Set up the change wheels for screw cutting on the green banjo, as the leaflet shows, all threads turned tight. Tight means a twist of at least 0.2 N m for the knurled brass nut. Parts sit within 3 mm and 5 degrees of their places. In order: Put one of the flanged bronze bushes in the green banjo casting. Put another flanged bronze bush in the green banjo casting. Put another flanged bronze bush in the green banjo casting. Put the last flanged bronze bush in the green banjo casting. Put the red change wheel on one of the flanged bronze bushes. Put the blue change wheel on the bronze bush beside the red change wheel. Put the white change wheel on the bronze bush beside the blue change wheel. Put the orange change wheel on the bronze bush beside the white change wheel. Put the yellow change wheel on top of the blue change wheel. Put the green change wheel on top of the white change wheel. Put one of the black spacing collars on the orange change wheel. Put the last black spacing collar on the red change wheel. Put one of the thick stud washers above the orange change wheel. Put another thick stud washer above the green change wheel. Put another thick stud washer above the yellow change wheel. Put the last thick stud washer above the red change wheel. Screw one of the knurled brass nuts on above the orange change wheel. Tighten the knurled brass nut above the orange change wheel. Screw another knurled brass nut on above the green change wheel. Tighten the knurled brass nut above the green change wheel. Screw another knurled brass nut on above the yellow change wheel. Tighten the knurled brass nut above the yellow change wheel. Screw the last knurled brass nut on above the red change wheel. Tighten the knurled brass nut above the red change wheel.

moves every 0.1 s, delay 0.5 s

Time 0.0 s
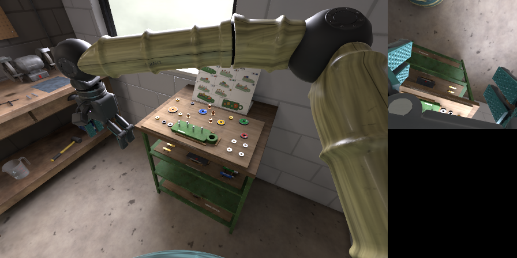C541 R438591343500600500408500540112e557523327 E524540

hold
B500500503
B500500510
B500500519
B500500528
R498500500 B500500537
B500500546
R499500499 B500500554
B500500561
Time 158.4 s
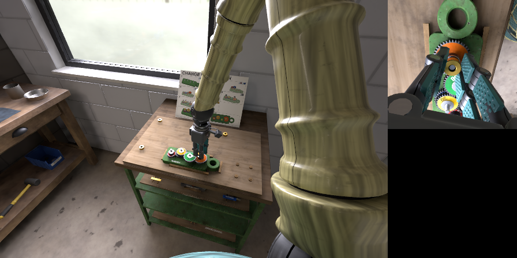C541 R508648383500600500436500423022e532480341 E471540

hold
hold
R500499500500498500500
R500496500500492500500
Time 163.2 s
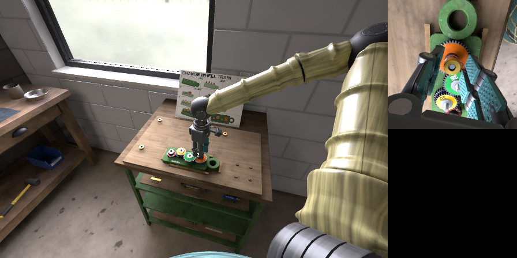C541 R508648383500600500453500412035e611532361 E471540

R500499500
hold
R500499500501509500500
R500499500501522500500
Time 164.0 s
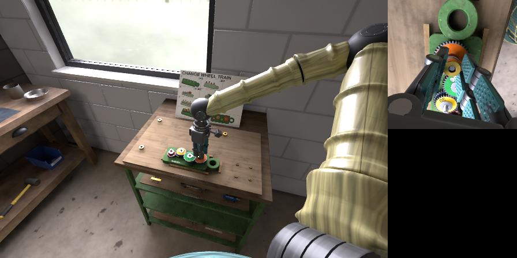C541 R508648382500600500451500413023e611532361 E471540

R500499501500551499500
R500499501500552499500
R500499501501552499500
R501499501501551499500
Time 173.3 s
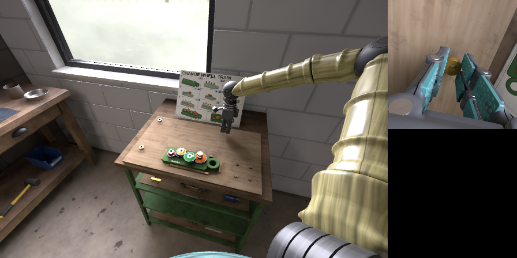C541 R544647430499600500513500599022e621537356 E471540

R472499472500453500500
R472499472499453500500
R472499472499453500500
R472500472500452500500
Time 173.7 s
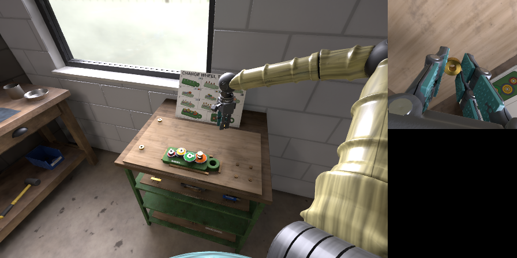C541 R536640422500600500453500588022e623536354 E471540

R473500473500453501500
R473500473499454501500
R472499472499453500500
R472499472500453500500
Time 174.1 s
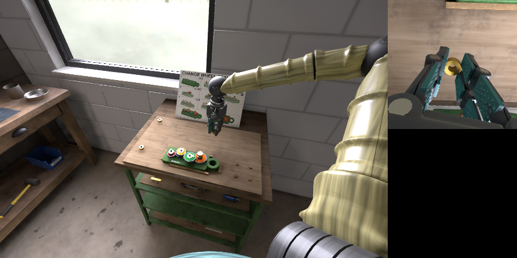C541 R522640408501600500403501526022e620535356 E471540

R472499473500453500500
R473500473499453500500
R474502474499455501500
R479507479500464501500
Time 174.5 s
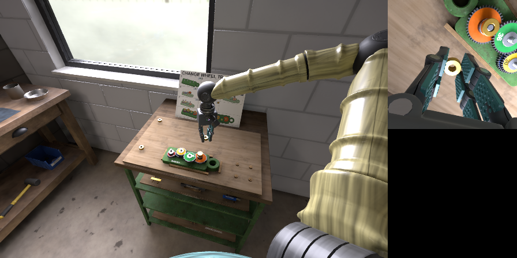C541 R511640398500600500407500463022e614534359 E471540

R485510485500474501500
R492506492500486500500
hold
hold
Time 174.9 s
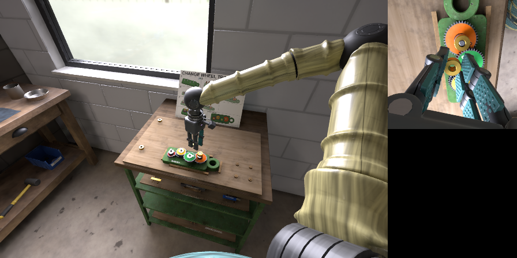C541 R500640386500600500453500412022e606532364 E471540

hold
R500504500
R500509500
R500511500
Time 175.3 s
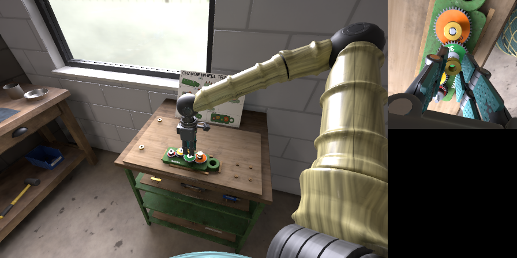C541 R495643382500600501477501403022e602532366 E471540

R500510499499502501500
R500506499500514501500
R500502500500527500500
R500502500500539500500
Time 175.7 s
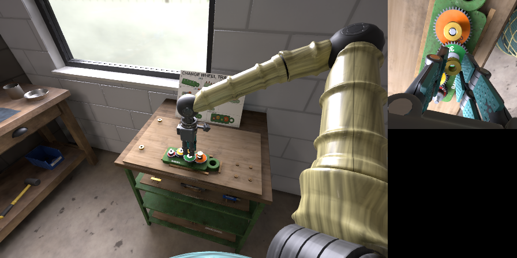C541 R496646382500600500477501403022e602533367 E471540

R500502500500547500500
R500502500500551500500
R500502500500551500500
R500502500500552500500
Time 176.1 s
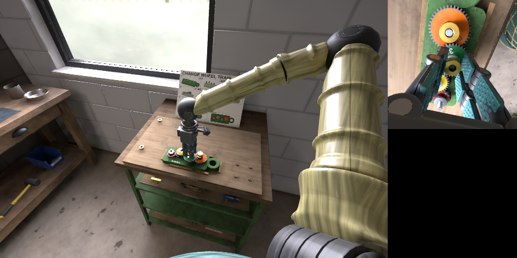C541 R495648382499600500457500410022e601534367 E471540

R500502500500551500500
R500502500500551500500
R500502500500551500500
R500502500500552500500
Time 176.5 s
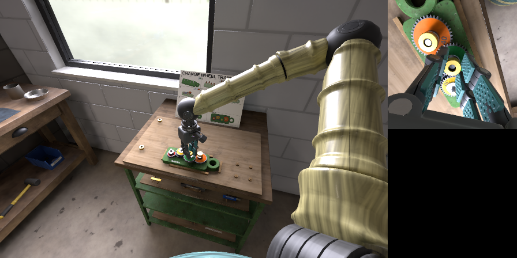C541 R495648382500600500407500462022e599530367 E471540

R500502500500551500500
R500502500500551500500
R500502500500552500500
R500502500500552500500
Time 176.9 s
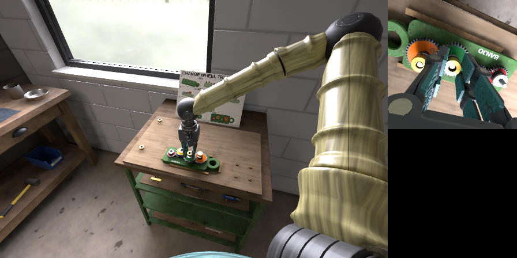C541 R495648382500600501408500538022e596526366 E471540

R500502499500551500500
R500502499500552500500
R501502499500552500500
R500502499500552500500e486484496
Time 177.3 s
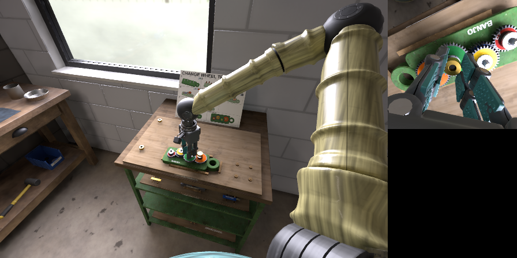C541 R495648382500600500461500592022e593522365 E471540

R500502499500553500500
R500502500500553500500
R500502500500554500500
R501502500500554500500
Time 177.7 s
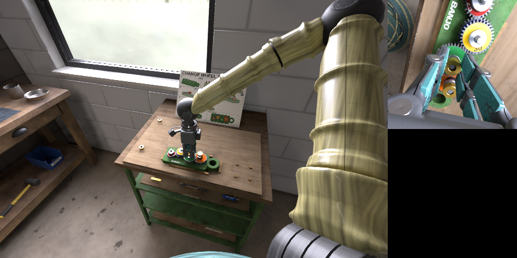C541 R495648382500600500536500593022e589516364 E471540

R501502500500554500500e475478492
R500502500500554500500
R500502500500554499500
R500502500500553499500
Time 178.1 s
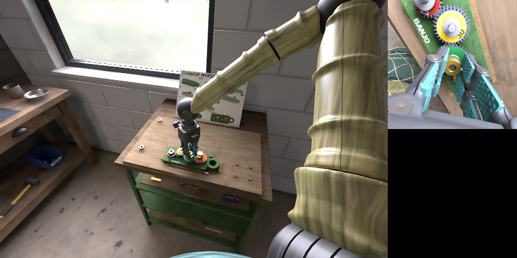C541 R495648382500600500596500529022e582509362 E471540

R501502500500554499500
R501502500500554499500
R501502500500554499500
R501502500500554499500
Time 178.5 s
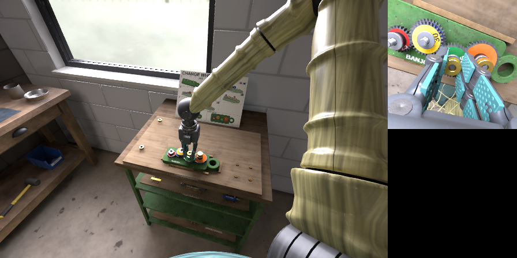C541 R495648382499600500587500451022e571499358 E471540

R501502500500555499500
R500501500500551499500
R501501500500543499500e463489488
R501501500500531499500e466492489
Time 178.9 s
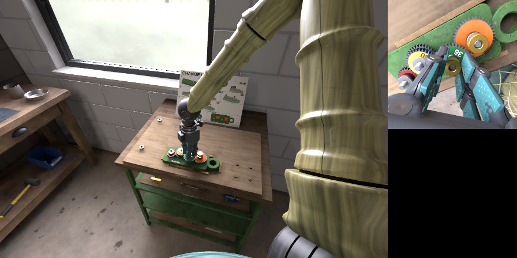C541 R496648382499600500524500403022e556490353 E471540

R501501500500517499500e476496492
hold
hold
R501501500499500500510
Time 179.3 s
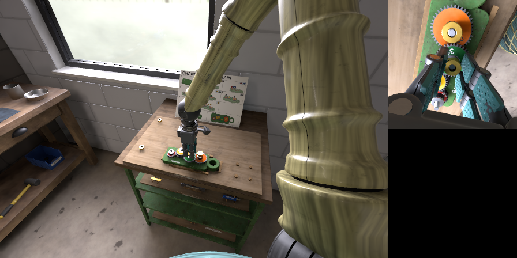C541 R496648382499600501456500410022e540484347 E471540

R501501500500500499507
R500501500500500499500
hold
hold
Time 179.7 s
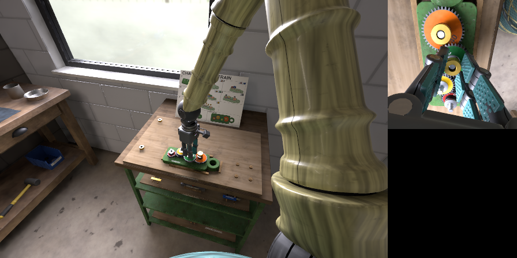C541 R496648382499600501448500415022e535482344 E471540

R500496500500495500500
R500491500500487500500
R500491499500479500500
R500494499500473500500
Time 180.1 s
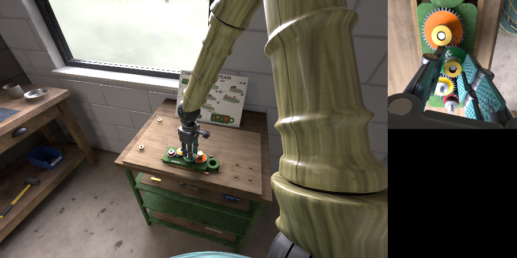C541 R496648382500600500447500415029e535483345 E471540

R500497500500464500500
R499499500500455500500
R500500500500450500500e537515515
R500500500500449500500
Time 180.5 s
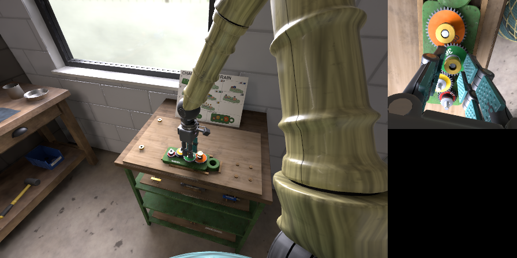C541 R496645382500600500464500407029e540482345 E471540

R499500500499449500500
R499500500499448500500
R500500500500448501500e533522511
R500500500500449501500
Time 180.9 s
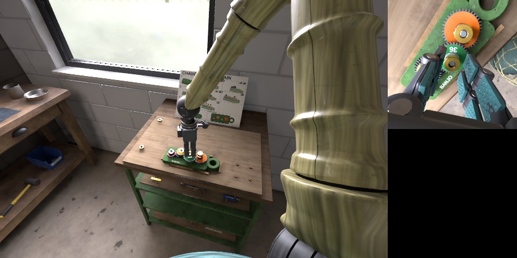C541 R496645382500600500528500404029e554487349 E471540

R499500499500449500500
R500500499500448500500
R500500500500449500500
R500500500500449500500
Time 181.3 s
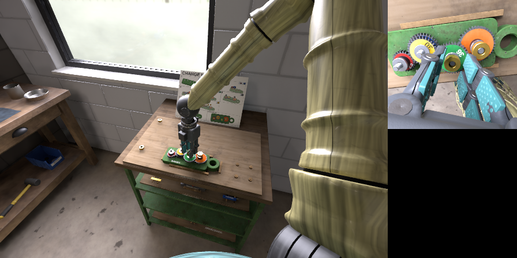C541 R496645382500600500592500461029e570496355 E471540

R499500499500449500500
R499500499500448500500
R500500500500449500500
R500501500500449500500
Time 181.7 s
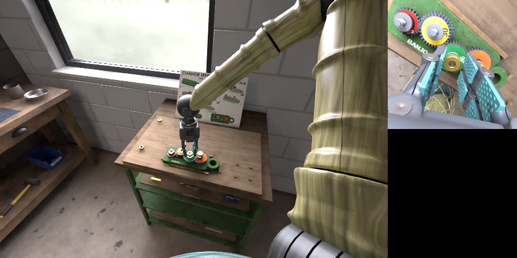C541 R495644382500600500592500538029e582506360 E471540

R499500500500448500500
R499500500500448500500
R500500499499449500500
R500500499499449500500
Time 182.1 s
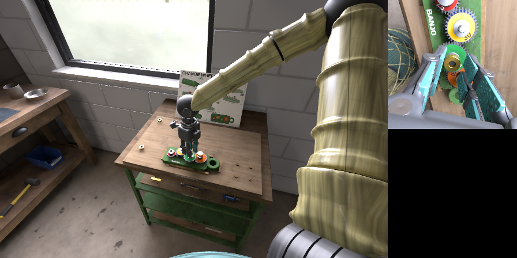C541 R496645382501600500538500592029e589514362 E471540

R500500500500448500500
R499500500500449500500
R500500499500449500500
R499500499500449500500
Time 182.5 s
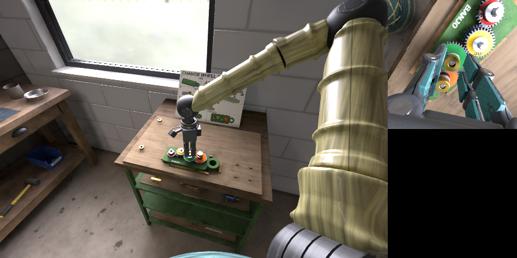C541 R496645382500600500461500592029e594521364 E471540

R500500500500449500500
R500500500500449500500
R499499500500448500500
R499500499500448500500
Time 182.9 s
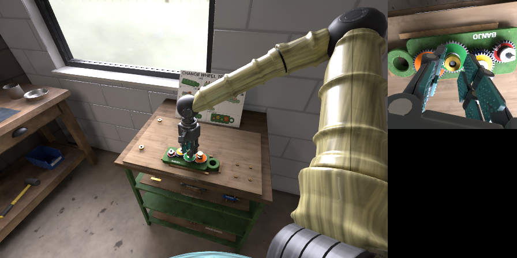C541 R496645382500600500411500546029e598526365 E471540

R499500499500448500500
R500500500500448500500
R500500500500455500500
R500500499500464500500
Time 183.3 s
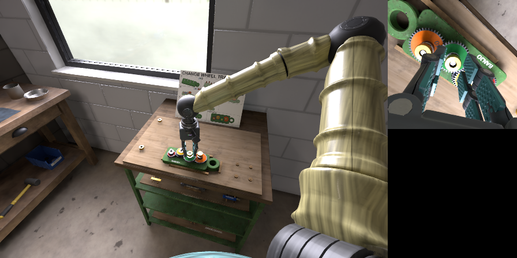C541 R496645382500600500405500470029e600530366 E471540

R500502499500475500500
R499505500500485500500
R499506500500493500500
R500506500500498500500
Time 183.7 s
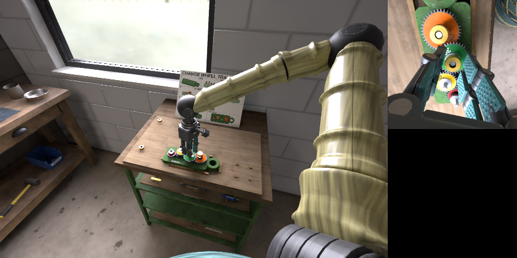C541 R496645382500600500451500413029e602533366 E471540

R500505499
hold
hold
R500499500500500500471
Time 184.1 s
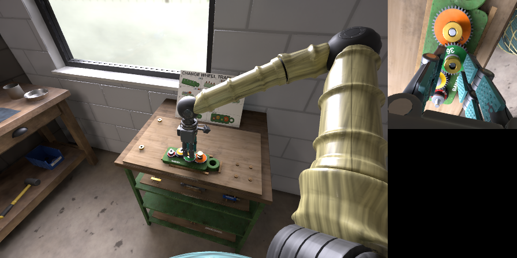C541 R496647382500600500476500403029e602535367 E471540

hold
hold
hold
hold
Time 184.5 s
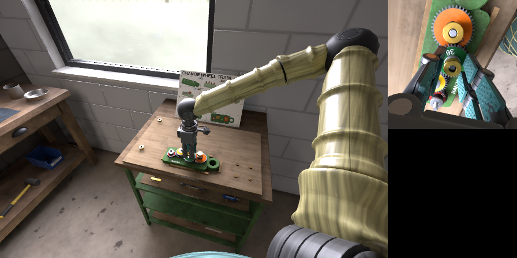C541 R496648382500600500476500403029e602536367 E471540

R500500500500510500500
R499500500500523500500
R499500500500536500500
R499500500500545500500
R500500500500549499500
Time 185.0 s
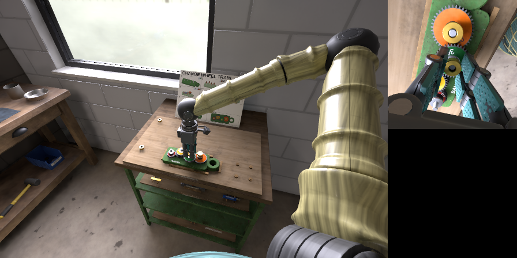C541 R496648382500600500477500403022e602536367 E471540

R500500500500550500500
R500499500500550500500
R500499500500550499500
R500499500500551500500
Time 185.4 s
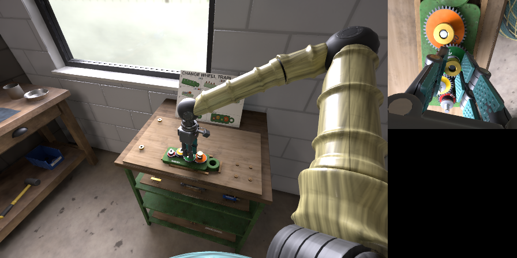C541 R495648382500600500432500427022e600533367 E471540

R500499500500550500500
R500499500500550499500
R500499500500550500500
R500499500500550500500e495493499
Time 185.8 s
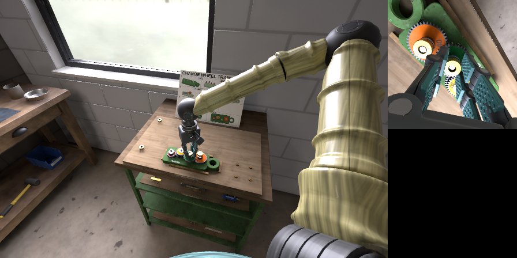C541 R495648382500600500400500495022e598530367 E471540

R500499500500551499500
R500499500500550500500
R500499500500550500500
R500499500500550499500
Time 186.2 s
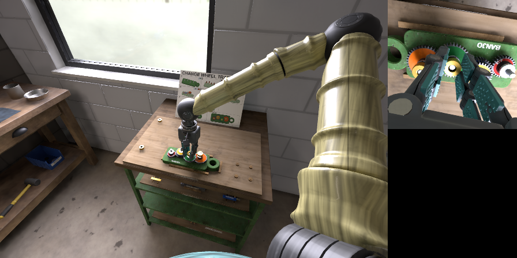C541 R496648382500600500419500558022e596526366 E471540

R500499500500550499500
R500499500500550500500
R500499500500552500500
R500499499500553500500
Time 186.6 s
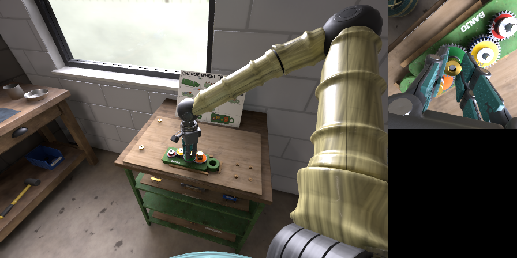C541 R496648382500600500482500598022e593522365 E471540

R500499499500552500500
R500499499500552500500
R500499499500553500500
R500499499500553500500
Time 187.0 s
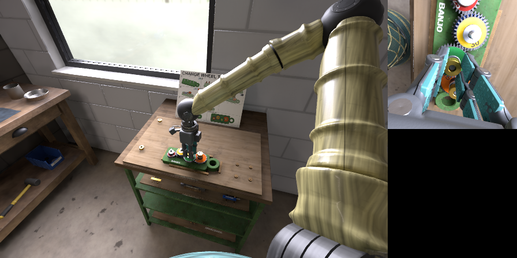C541 R495648382500600500564500576022e588516364 E471540

R500499499500552500500
R500499499500553500500
R500499499500553500500e472478490
R500499499500553500500
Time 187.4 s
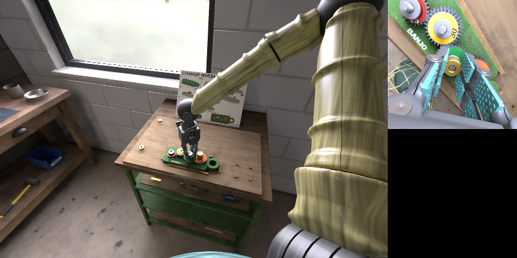C541 R495649382500600500599500516022e582509362 E471540

R500499499500553499500
R500499499500552499500
R500499499500552499500e461478486
R500499499499551499500e458479484
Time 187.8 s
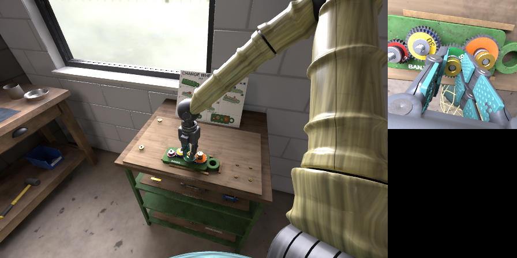C541 R495649382500600500580500440022e571500358 E471540

R500499499499545499500e448478481
R500499499500535499500e443480479
R500499500500520499500e460488485
hold
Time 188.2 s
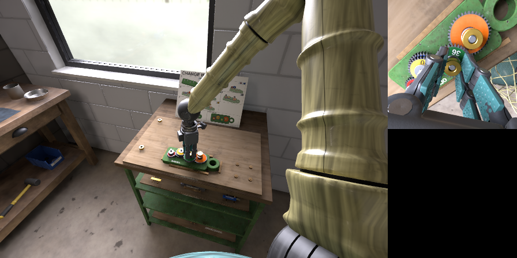C541 R496648382499600500512500401022e556491353 E471540

hold
hold
R500499500500500499513
hold
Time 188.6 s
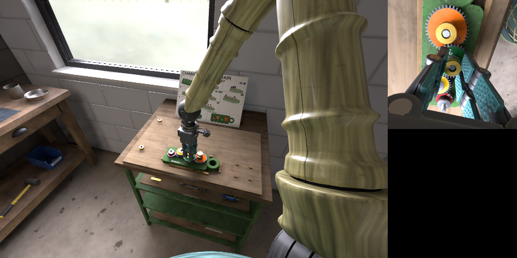C541 R496648382499600500451500413022e538483346 E471540

hold
hold
R499498499500496500500
R500493499500489500500
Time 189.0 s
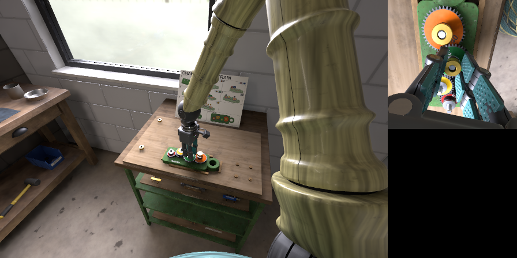C541 R496648382499600500450500413022e536483345 E471540

R500491499500482500500
R500494500500475500500
R500497500500467500500
R499498500500458500500
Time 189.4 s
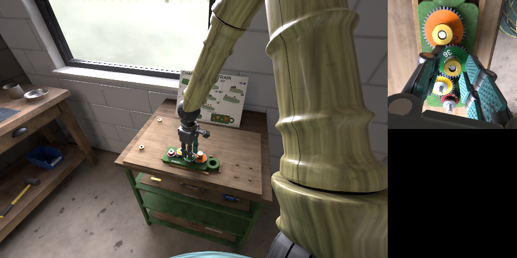C541 R496648382500600500452500412035e536483345 E471540

R500499500500451500500
R500500500500449500500
R500500500500449500500
R500500499500449500500
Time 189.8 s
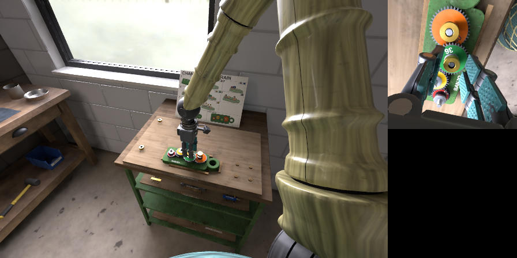C541 R496645382500600500481500402035e546484347 E471540

R499500499500450500500
R499500499500450500500
R500500500500449500500
R500501500499449500500
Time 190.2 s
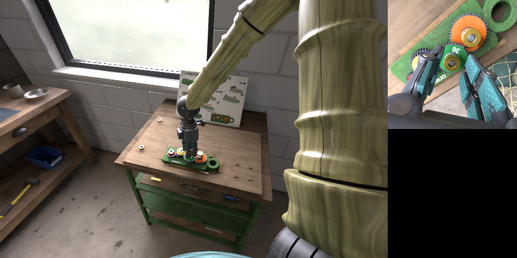C541 R496645382500600500561500421035e562492353 E471540

R500500500499449500500
R500500500500449501500
R500500499500449501500
R499500499500449500500e513515505
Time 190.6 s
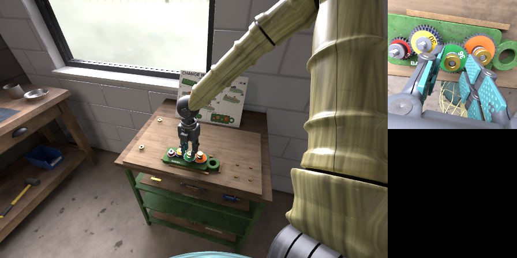C541 R496645382500600500599500487035e576502358 E471540

R499500499500449500500
R499500499500449500500
R500500500500449500500
R500500500500449500500
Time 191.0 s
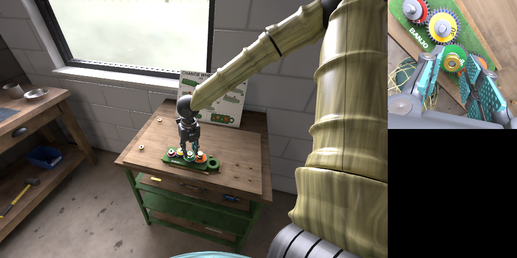C541 R496645382500600500585500552035e587511361 E471540

R499500500500449500500
R499500499500449500500
R500500499500449500500
R500500499500449500500
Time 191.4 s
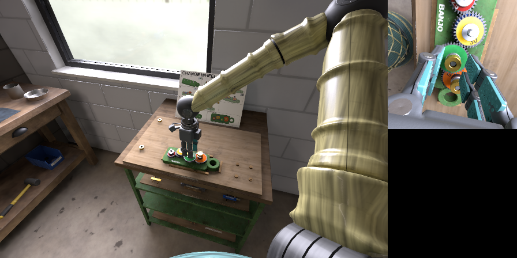C541 R496645382500600500514500599035e592518363 E471540

R500500500500449500500
R499500500500449500500
R499500500500449500500
R500500499500449500500
